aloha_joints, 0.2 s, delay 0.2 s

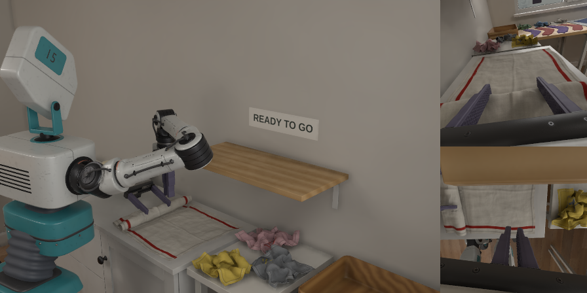R joints 145 66 -123 128 -63 93 79, 320 -280 239, 0 -1 -100, -39 -92 0, 13. L joints 57 22 -71 72 -50 58 -83, 466 -98 88, -21 -92 -33, -97 22 1, 100. Torso joints 301. Base. Camera -827 -1206 839, 81 51 -29, 53 -85 -1
[0.993, 0.385, -1.240, 1.249, -0.878, 1.006, -1.449, 0.78, 2.527, 1.157, -2.139, 2.235, -1.100, 1.624, 1.384, 0.10, 0.301, 0.000, 0.000, 0.000]

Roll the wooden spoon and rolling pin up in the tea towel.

[0.988, 0.347, -1.255, 1.235, -0.901, 0.978, -1.447, 0.78, 2.526, 1.156, -2.139, 2.234, -1.100, 1.624, 1.383, 0.10, 0.301, 0.000, 0.000, 0.000]
